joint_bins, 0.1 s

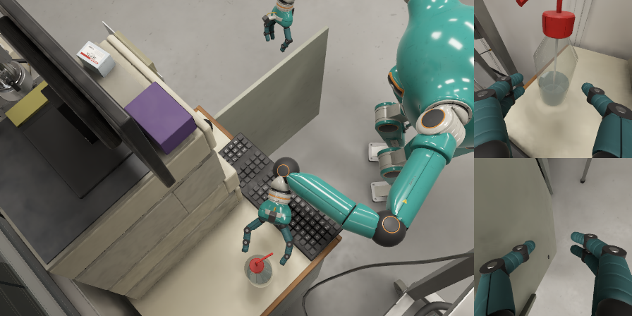R joints 58 63 -19 107 77 -85 96, 536 -235 805, 21 34 -92, 61 -78 -15, 55, tips 0 -37 145, 12 36 146, -12 36 146. L joints 82 85 -49 101 -153 110 6, 569 563 998, 26 88 -40, 96 -29 -1, 92, tips 0 55 146, 12 -54 146, -12 -54 146. Torso joints 377. Camera 499 804 2378, 10 -35 -93, -99 -2 -10

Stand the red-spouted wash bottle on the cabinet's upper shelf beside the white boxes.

127 128 128 128 128 129 128 112 128 128 128 128 128 128 128 128 128 134 128 117 121 128 123 131 186 128 128 128 128 128 128 128 128 128 129
